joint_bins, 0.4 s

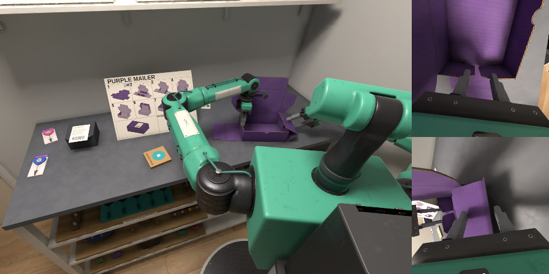R joints 81 50 -86 98 -73 44 -140, 658 -144 68, 27 69 -67, 6 -71 -71, 56. L joints 89 29 -86 87 94 -96 -30, 623 122 80, -9 0 -100, -100 -4 9, 42. Torso joints 508. Base. Camera -259 272 747, 74 3 -67, 8 -100 4

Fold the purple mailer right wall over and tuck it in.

158 111 100 147 52 130 206 130 129 127 128 126 129 127 128 103 126 128 128 128
